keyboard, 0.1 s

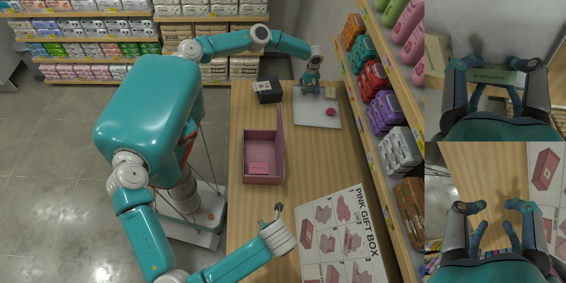R 140 858 185, 6 98 21, 48 16 -86, 44, tips 0 -29 123, 29 0 123, 0 29 123, -29 0 123. L 457 1009 962, 12 99 -2, -72 7 -69, 57, tips 0 35 123, 35 0 123, 0 -35 123, -35 0 123. Base. Camera 1891, -4 84 54, 100 5 0

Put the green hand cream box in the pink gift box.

-
